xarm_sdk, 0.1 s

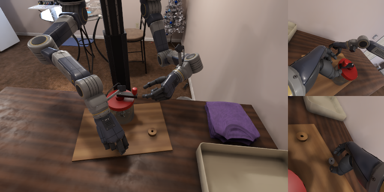R 707 -121 53, 0 0 -100, 94 34 0, 45, tips 15 16 124, 24 77 125, 6 77 125, -10 40 66, -21 39 60. L 582 25 172, -32 -86 -41, -93 36 -1, 25, tips 14 -19 124, 15 -74 125, 6 -44 74, -10 -40 66, -21 -39 60. Base. Camera 1004 -111 556, -70 21 -68, 29 96 0
right.set_servo_cartesian([706.7, -121.4, 52.9, 180.0, 0.0, 110.1])
right.set_gripper_position(402)
right.move_thumb(15.0, 16.4, 124.3)
right.move_index(24.1, 76.9, 125.3)
right.move_middle(5.9, 76.9, 125.2)
right.move_ring(-10.0, 40.4, 65.8)
right.move_little(-21.5, 39.4, 59.7)
left.set_servo_cartesian([582.3, 24.6, 172.2, -179.3, -66.1, -111.5])
left.set_gripper_position(223)
left.move_thumb(14.4, -18.8, 124.0)
left.move_index(15.1, -74.2, 125.1)
left.move_middle(6.1, -43.7, 74.3)
left.move_ring(-9.8, -40.0, 66.2)
left.move_little(-21.4, -39.3, 59.8)
base.move(0.0, 0.0, 0.0)

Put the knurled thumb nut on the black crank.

right.set_servo_cartesian([706.8, -121.5, 37.9, 180.0, 0.0, 110.1])
right.set_gripper_position(405)
right.move_thumb(15.2, 16.6, 124.2)
right.move_index(24.1, 77.1, 125.3)
right.move_middle(5.9, 77.0, 125.2)
right.move_ring(-10.0, 40.3, 65.0)
right.move_little(-21.3, 39.4, 59.8)
left.set_servo_cartesian([582.3, 24.7, 172.1, -179.3, -66.1, -111.5])
left.set_gripper_position(219)
left.move_thumb(14.7, -18.8, 123.7)
left.move_index(15.0, -74.4, 125.1)
left.move_middle(6.3, -43.8, 73.9)
left.move_ring(-9.8, -40.0, 66.3)
left.move_little(-21.2, -39.3, 59.9)
base.move(-0.1, 0.2, 0.0)
